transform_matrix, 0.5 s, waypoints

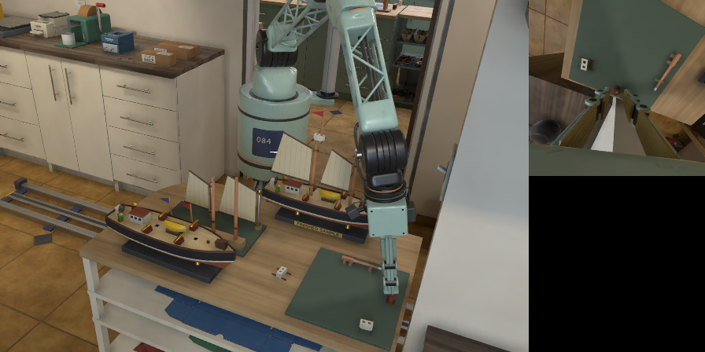R 907 410 883, 0 21 -98, -100 0 0, 34. Base. Camera 1814 217 1635, -87 -12 -49, -16 99 4
matrix: 0.004 -1.000 -0.004 0.907 -0.977 -0.004 0.211 0.410 -0.211 0.004 -0.977 0.883; gripper: 0.034
base: 0.000 0.000 0.000

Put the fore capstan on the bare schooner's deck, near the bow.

matrix: 0.006 -1.000 0.001 0.908 -0.978 -0.005 0.208 0.411 -0.208 -0.002 -0.978 0.841
